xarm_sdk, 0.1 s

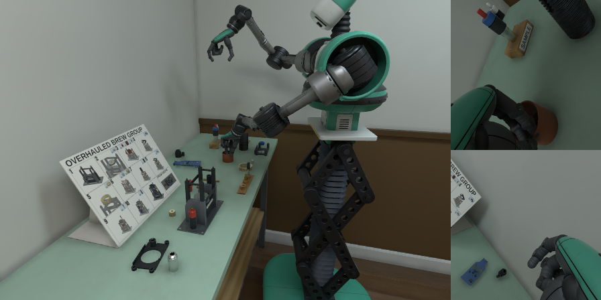R 457 -220 506, -1 0 -100, 98 18 -1, 41, tips 15 8 117, 15 85 118, 6 43 74, -10 40 66, -21 39 59. L 419 -222 48, 14 9 -99, -57 82 0, 0, tips 15 -40 124, 24 -52 125, 5 -54 125, -10 -40 59, -21 -39 54. Base. Camera 278 1077 551, 12 -93 -35, -99 -12 -2
right.set_servo_cartesian([457.1, -220.4, 506.0, -179.5, -0.4, 100.1])
right.set_gripper_position(363)
right.move_thumb(14.9, 8.2, 117.1)
right.move_index(14.9, 84.8, 117.7)
right.move_middle(6.1, 43.5, 73.9)
right.move_ring(-10.2, 39.9, 66.0)
right.move_little(-21.3, 39.2, 59.3)
left.set_servo_cartesian([418.8, -221.9, 48.1, -179.8, 9.4, -145.3])
left.set_gripper_position(0)
left.move_thumb(14.5, -39.6, 124.0)
left.move_index(24.5, -51.6, 125.0)
left.move_middle(5.5, -53.9, 124.6)
left.move_ring(-9.6, -40.3, 58.9)
left.move_little(-21.2, -39.4, 53.8)
base.move(0.0, 0.0, 0.0)

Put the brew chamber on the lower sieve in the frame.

right.set_servo_cartesian([456.8, -220.2, 505.8, -179.5, -0.3, 100.1])
right.set_gripper_position(364)
right.move_thumb(14.3, 8.9, 116.5)
right.move_middle(6.1, 43.1, 73.9)
right.move_ring(-10.3, 40.0, 65.6)
right.move_little(-21.0, 39.7, 58.5)
left.set_servo_cartesian([418.7, -209.9, 66.8, -179.7, 9.9, -144.3])
left.move_thumb(16.9, -60.0, 115.4)
left.move_index(21.5, -42.3, 120.9)
left.move_middle(5.3, -45.5, 120.1)
left.move_ring(-9.6, -41.2, 57.2)
left.move_little(-20.6, -39.4, 52.6)
